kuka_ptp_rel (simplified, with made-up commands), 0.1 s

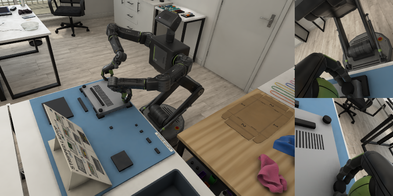R joints 106 32 -111 116 65 -91 122, 472 -146 56, 0 0 -100, 81 -59 0, 21, tips 16 27 125, 24 63 126, 6 63 125, -10 43 56, -22 42 51. L joints 94 26 -100 67 129 -102 -117, 469 148 56, 0 0 -100, 93 36 0, 21, tips 14 -27 124, 24 -63 125, 7 -64 126, -10 -43 55, -22 -42 51. Torso joints 256. Base. Camera 983 1070 954, -46 -62 -64, -83 55 7

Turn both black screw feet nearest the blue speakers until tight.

R: PTP_REL {A1 0.16, A2 4.41, A3 -0.35, A4 1.84, A5 -2.73, A6 7.75, A7 -11.01}
R: GRIP(28.2)
R: SET_thumb({thumb_x -0.6, thumb_y -2.0, thumb_z 0.1})
R: SET_index({index_x 0.2, index_y 2.5, index_z -0.2})
R: SET_middle({middle_x 0.0, middle_y 3.0, middle_z -0.3})
L: PTP_REL {A1 0.14, A2 3.80, A3 0.35, A4 3.97, A5 0.43, A6 6.63, A7 9.56}
L: GRIP(28.9)
L: SET_thumb({thumb_x 0.7, thumb_y 2.7, thumb_z 0.3})
L: SET_index({index_x 0.1, index_y -2.2, index_z 0.1})
L: SET_middle({middle_x 0.1, middle_y -1.9, middle_z 0.5})
